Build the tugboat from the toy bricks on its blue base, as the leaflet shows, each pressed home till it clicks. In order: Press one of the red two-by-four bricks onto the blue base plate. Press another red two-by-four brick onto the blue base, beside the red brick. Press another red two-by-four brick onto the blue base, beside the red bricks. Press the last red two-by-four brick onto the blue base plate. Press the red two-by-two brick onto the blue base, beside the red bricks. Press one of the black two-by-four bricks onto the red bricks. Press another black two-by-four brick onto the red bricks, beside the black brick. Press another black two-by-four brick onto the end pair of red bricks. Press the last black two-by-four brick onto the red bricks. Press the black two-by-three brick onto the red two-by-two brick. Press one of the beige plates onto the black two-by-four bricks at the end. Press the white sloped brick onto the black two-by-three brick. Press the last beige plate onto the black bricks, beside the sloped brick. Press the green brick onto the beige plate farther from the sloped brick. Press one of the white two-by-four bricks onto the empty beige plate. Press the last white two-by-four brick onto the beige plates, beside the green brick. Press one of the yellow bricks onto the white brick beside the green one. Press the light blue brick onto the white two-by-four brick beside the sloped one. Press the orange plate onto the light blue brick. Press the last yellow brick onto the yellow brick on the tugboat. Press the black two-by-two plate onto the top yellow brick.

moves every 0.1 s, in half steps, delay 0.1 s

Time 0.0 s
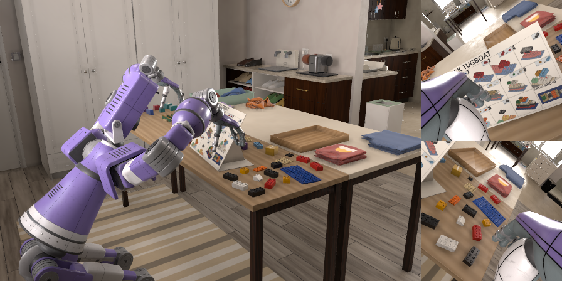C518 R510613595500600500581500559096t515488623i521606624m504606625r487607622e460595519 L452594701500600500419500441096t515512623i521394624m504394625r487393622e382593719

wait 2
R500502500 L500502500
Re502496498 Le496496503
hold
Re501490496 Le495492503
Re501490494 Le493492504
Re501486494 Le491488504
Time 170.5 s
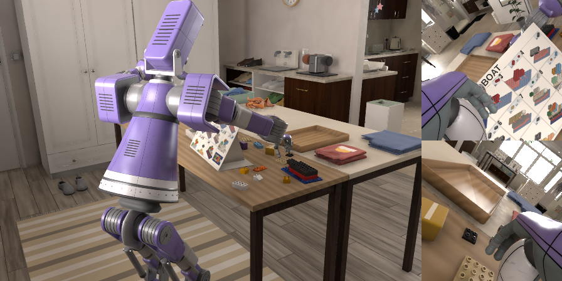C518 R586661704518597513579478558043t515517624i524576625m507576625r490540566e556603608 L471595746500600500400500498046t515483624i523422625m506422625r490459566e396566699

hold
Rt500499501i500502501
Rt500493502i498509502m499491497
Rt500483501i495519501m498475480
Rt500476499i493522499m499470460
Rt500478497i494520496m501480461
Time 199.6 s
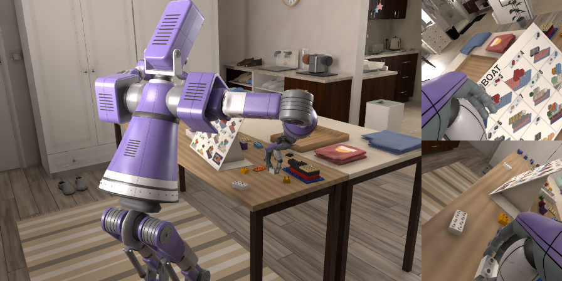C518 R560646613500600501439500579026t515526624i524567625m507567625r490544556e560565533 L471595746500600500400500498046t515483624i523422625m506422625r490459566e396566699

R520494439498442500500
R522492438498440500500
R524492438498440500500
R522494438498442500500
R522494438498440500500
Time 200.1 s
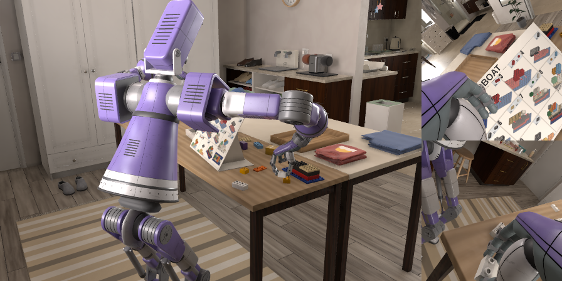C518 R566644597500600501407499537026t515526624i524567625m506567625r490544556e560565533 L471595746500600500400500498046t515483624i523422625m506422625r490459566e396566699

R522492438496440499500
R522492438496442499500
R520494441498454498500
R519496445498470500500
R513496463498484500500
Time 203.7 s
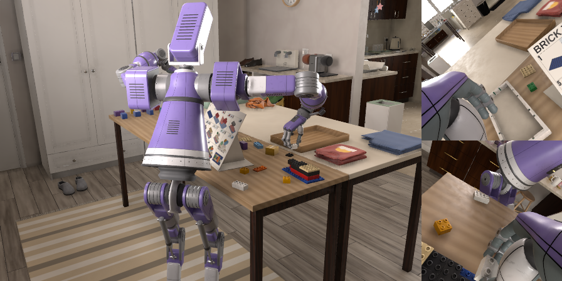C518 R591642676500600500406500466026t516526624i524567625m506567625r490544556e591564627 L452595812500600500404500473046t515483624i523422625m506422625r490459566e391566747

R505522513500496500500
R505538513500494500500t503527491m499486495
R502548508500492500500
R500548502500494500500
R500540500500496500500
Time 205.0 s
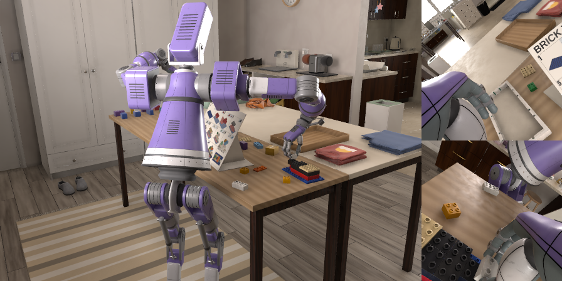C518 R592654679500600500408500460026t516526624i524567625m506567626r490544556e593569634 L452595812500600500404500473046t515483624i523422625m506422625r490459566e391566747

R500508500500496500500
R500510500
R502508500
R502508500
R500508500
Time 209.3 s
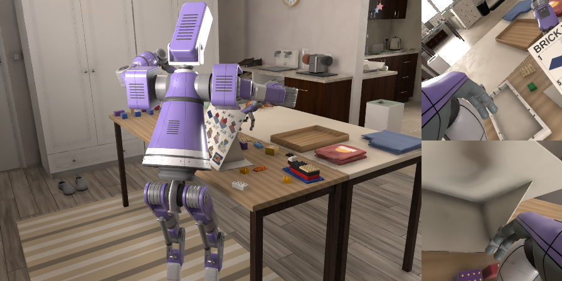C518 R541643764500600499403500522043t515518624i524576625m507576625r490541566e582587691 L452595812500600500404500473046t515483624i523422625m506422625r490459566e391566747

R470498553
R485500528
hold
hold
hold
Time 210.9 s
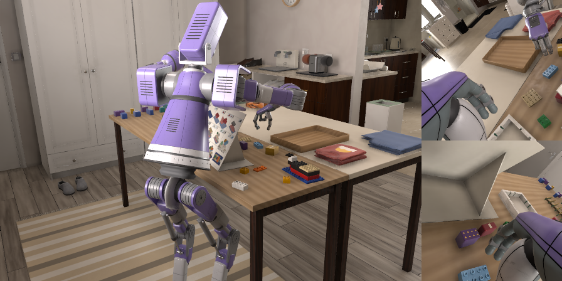C518 R575642754500600500414500551043t515518624i524576625m507576625r490541566e595588669 L504595817500600500400500500046t515483624i523422625m506422625r490459566e433566773

B516492433
B514493439
B511494450
B508495462
B506497477
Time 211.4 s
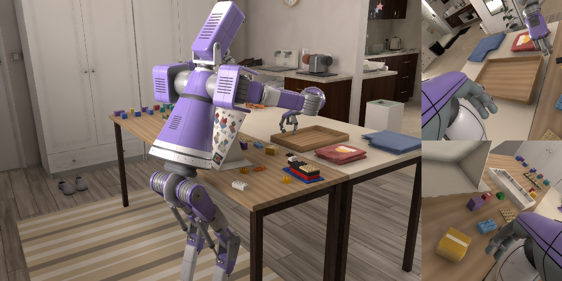C518 R602643733500600500427500569043t515518624i524576625m507576625r490541566e602588648 L547595810500600500403500522046t515483624i523422625m506422625r490459566e464566783

B503499490
hold
hold
hold
hold
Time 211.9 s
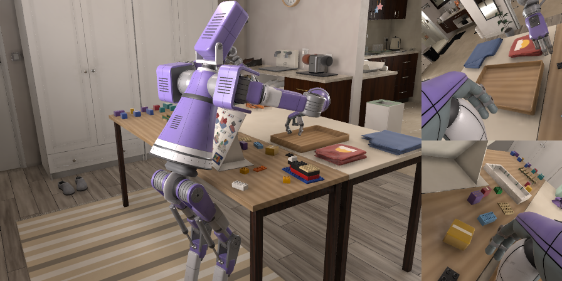C518 R605642730500600500429500571043t515518624i524576625m507576625r490541566e602588646 L552595809500600500403500525046t515483624i523422625m506422625r490459566e467566784

hold
hold
hold
R489502515500502500500
R473504530502504500500
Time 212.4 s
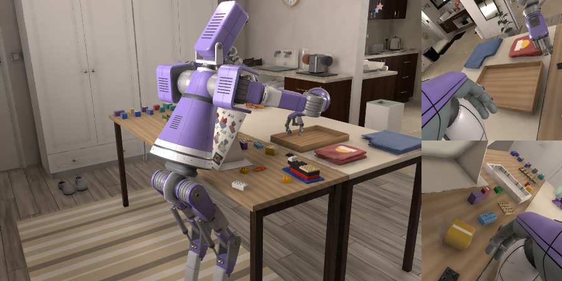C518 R604643731500600500430500571043t515518624i524576625m507576625r490541566e602588647 L552595809500600500403500525046t515483624i523422625m506422625r490459566e467566784

R457508550504510501500
R445510562506516501500
R436512574506522501500
R426512587509526502500e489508545
R423512591511528502500e486506550
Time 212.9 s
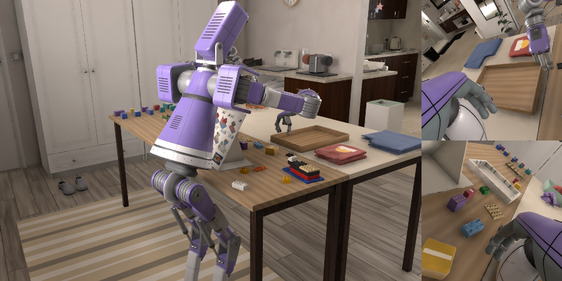C518 R589645749499600505442496581043t515518624i524576625m507576625r490541566e600591656 L552595809500600500403500525046t515483624i523422625m506422625r490459566e467566784

R421512592511528502500e479508557
R421512592511528504500e472512563
R421514592511528504500e467512568
R422514589509528504500
R423512591511528504500
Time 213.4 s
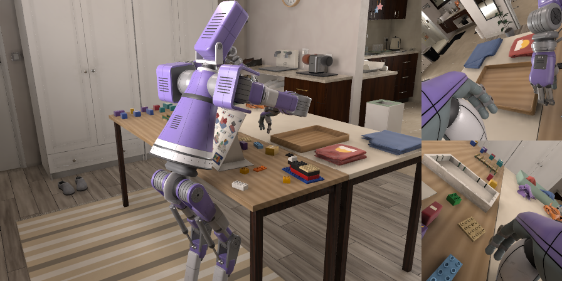C518 R569649773498599513464487592043t515518624i524576625m507576625r490541566e592594673 L552595809500600500403500525046t515483624i523422625m506422625r490459566e467566784

R421514592511528504500
R424518589509528504500
R431526582509524504500
R444534567509520504500
R466542542507514503500
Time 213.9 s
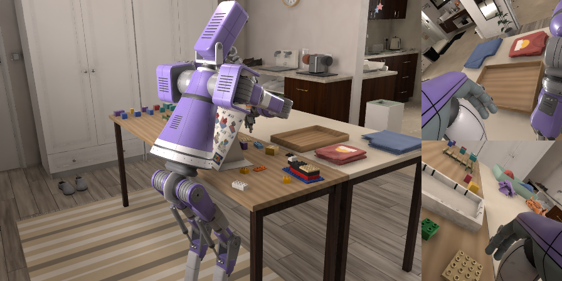C518 R550654795497598521486479597043t515518624i524576625m507576625r490541566e575601690 L552595809500600500403500525046t515483624i523422625m506422625r490459566e467565784

R484544520
R499528506
R502510502
R502502500
hold
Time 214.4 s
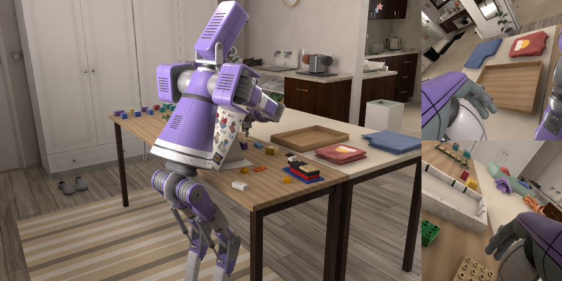C518 R548660798497597523489477597043t515518624i524576625m507576625r490541566e570604692 L552595809500600500403500525046t515483624i523422625m506422625r490459566e467565784

hold
Rt500497501i499505501m499496498
Rt500488502i497514502m498480487
Rt499478500i494522500m499473471
Rt500475498i493520498m500475459
Rt500482497i494515496m502488466
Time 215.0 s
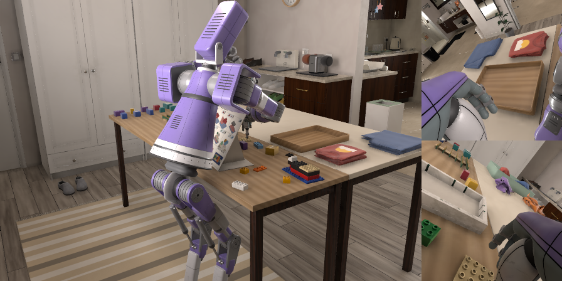C518 R548660798497597523489477597061t515497625i518598626m505547595r490541566e570605692 L552595809500600500403500525046t515483624i523422625m506422625r490459566e467566784

Ri497508498m501496484
Rm500498493
Rm500500496
hold
Rt500510502i500490502
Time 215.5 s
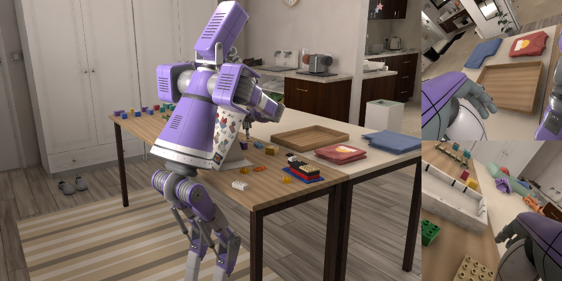C518 R548660798497597523489477597072t515488623i515606624m506544575r490541566e570605692 L552595809500600500403500525046t515483624i523422625m506422625r490459566e467566784

Rt500515502i500488502
Rt500515499i500489501
Rt500511494i500489493
Rt500510487i500489488
Rt501510484i501489483
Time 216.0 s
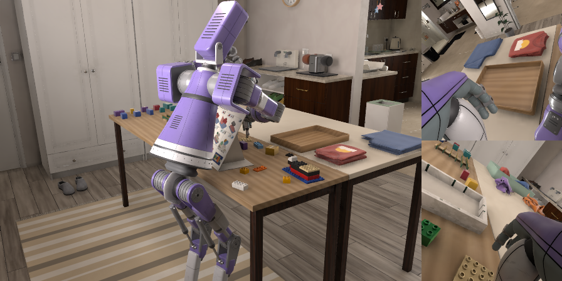C518 R548660798497597523489477597040t515509618i515584619m506544574r490541566e570605692 L552595809500600500403500525046t515483624i523422625m506422625r490459566e467566784

Rt501510495i500494498m500500499
Rt499500499i499500499m500499500
Rt499500499i499499499
Rt500508496i501489494m500500498r500500498
Rt501519494i503481492m500500497r500500497
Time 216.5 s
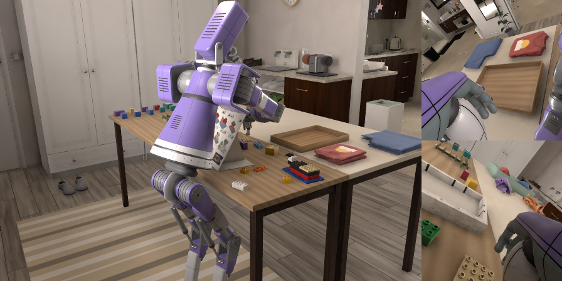C518 R548660798497597523489477597028t515517610i516576611m506543574r490541565e570605692 L552595809500600500403500525046t515483624i523422625m506422625r490459566e467566784

Rt500497499i500503498m500500501r500500501
Rt500494498i499507499m500500502
Rt500490500i499511501
hold
Rt500498500i500502500
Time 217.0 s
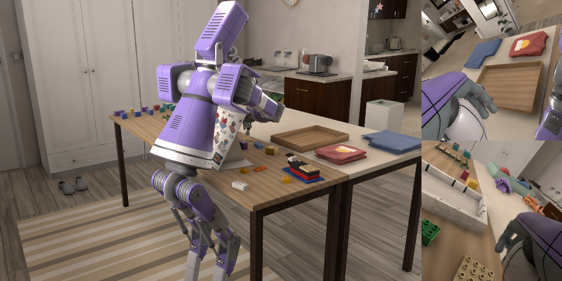C518 R548660798497597523489477597029t516517607i516578608m506543574r490541566e570605692 L552595809500600500403500525046t515483624i523422625m506422625r490459566e467566784

hold
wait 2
Ri504494504m500497503
Rm499501507
Ri504494503m499503509
Ri501494503m499504509
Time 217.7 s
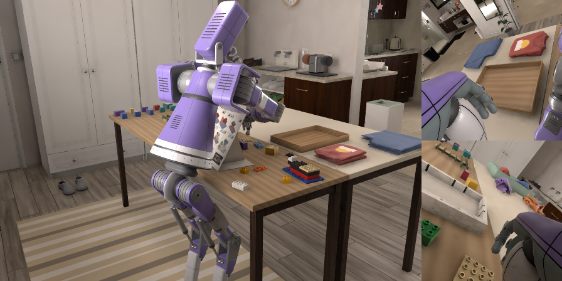C518 R548660798497597523489477597027t516516607i520572612m505544581r490541566e570605692 L552595809500600500403500525046t515483624i523422625m506422625r490459566e467566784

Rm500505509
Ri500498503m500505509
Ri500502503m500506509
Ri500503503m500507508
Ri500504503m500508508
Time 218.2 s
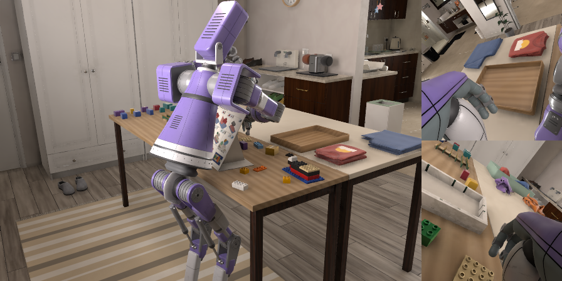C518 R548660798497597523489477597030t516516607i521571617m505552595r490541566e570605692 L552595809500600500403500525046t515483624i523422625m506422625r490459566e467566784

Ri500504503m500508508
Ri500504503m499509507
Ri500504502m499510507
Ri500504502m500511506
R498504500i500504502m500511506
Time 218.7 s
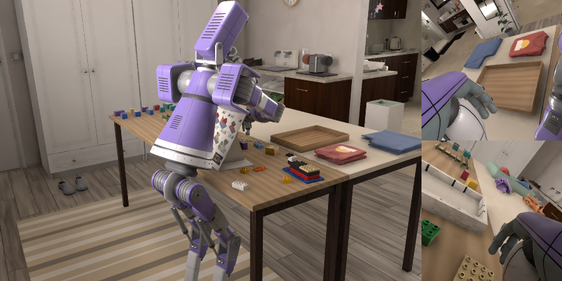C518 R548660798497597523489477597041t516516607i521577621m504567608r490541566e570605692 L552595809500600500403500525046t515483624i523422625m506422625r490459566e467566784

R498508500i500504502m500511505
R498510500i500504502m500509504
R500508500i500504502m500507504
R500508500i500505501m500505504
R500510500i500505501m500504503
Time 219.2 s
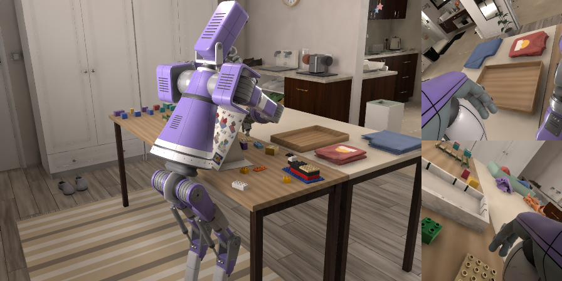C518 R548662798497597523489477597052t516516607i521585624m505581615r490541566e569605693 L552595809500600500403500525046t515483624i523422625m506422625r490459566e467566784

R498510500i500505501m500504503e501498504
R498508500i500505501m500504503e501496504
R500506500i500505501m500503503
R500508500i500505500m500504503
R498510498i500505500m500504503
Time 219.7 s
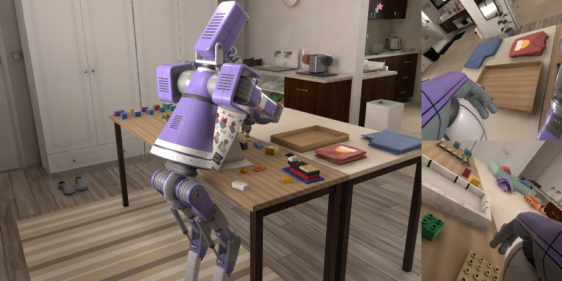C518 R547665798497597523489477597059t516516607i521593626m504587620r490541566e568605693 L552595809500600500403500525046t515483624i523422625m506422625r490459566e467566784

R498510500m500504502
R500508500m500504502
R500508500m500504502
R500508500m500504502
R500510500m500504502
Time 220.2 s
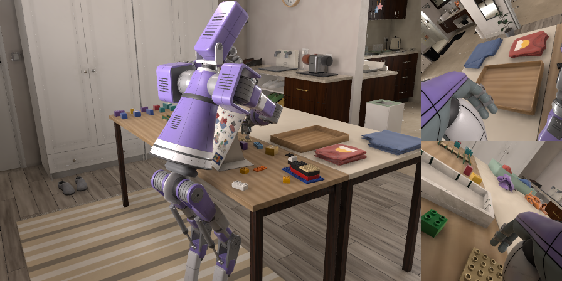C518 R547667798497597523489477597065t516516607i521597626m504594624r490541566e567606693 L552595809500600500403500525046t515483624i523422625m506422625r490459566e467566784

R500510500
R500508500
hold
hold
hold
R500508500
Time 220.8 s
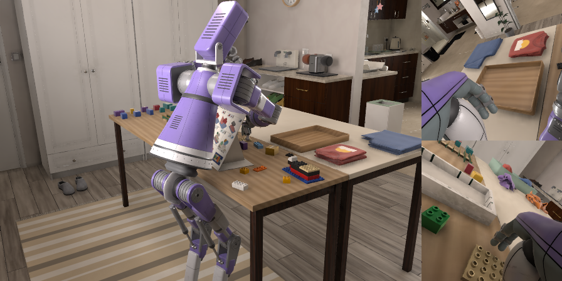C518 R547669798497597523489477597066t516516607i521597626m504597625r490541566e566607693 L552595809500600500403500525046t515483624i523422625m506422625r490459566e467566784

R500516500
R500520500
R500516500
hold
R500502500
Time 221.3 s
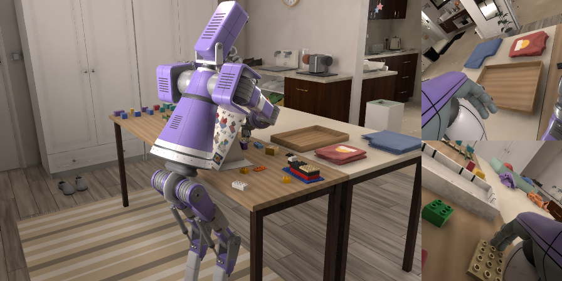C518 R547672798497597523489477597066t516516607i521597626m504597625r490541566e564608694 L552595809500600500403500525046t515483624i523422625m506422625r490459566e467566784

hold
hold
Ri500496501m499496500
hold
Ri500496501m500496500
Ri500496501m500496500
hold
Ri501496501
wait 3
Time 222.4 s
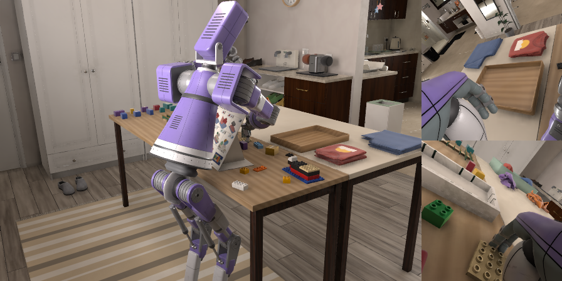C518 R547672798497597523489477597060t516516607i522591627m504592625r490541566e564608694 L552595809500600500403500525046t515483624i523422625m506422625r490459566e467566784

Ri500498500
hold
hold
hold
Ri500499500
hold
hold
hold
hold
Ri500499500m500496500
hold
hold
hold
hold
Rm500497500
hold
hold
Rm500498500
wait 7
R500500498
Rm500499500
hold
Ri500499500
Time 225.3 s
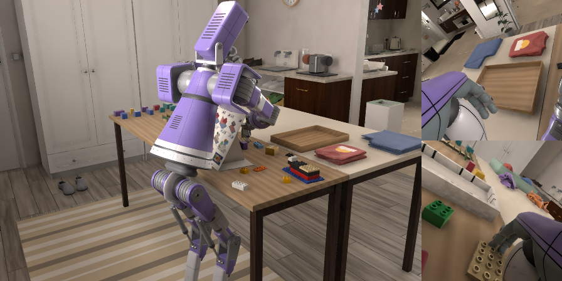C518 R547672798497597523489477597060t516516607i522591626m504590625r490541566e565608694 L552595809500600500403500525046t515483624i523422625m506422625r490459566e467566784

Rm500499500
hold
Ri500502499m500496500
Ri500499500
hold
hold
hold
Ri500499500
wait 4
R502496500i500499500
R502490500
R500484502
R498480500
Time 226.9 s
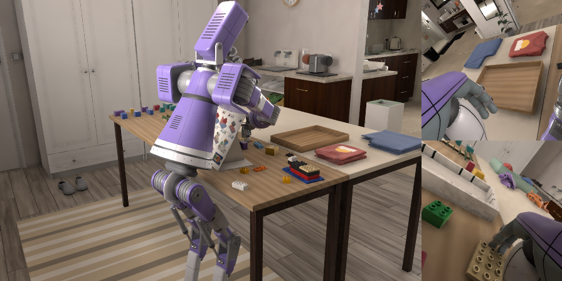C518 R547671798497597523489477597059t516515607i521590627m503589625r490541566e566608694 L552595809500600500403500525046t515483624i523422625m506422625r490459566e467566784

R498480500
R500482500
R500488500
hold
hold
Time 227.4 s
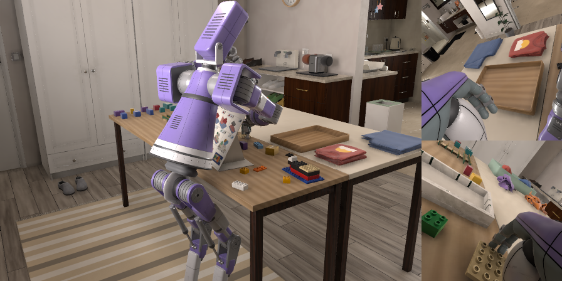C518 R547666798497597523489477597059t516515607i521590627m503589625r490541566e567607693 L552595809500600500403500525046t515483624i523422625m506422625r490459566e467566784

hold
R500492500
R500480500
R504466497500502500500
R508458490500506500500
R521456475500512500500
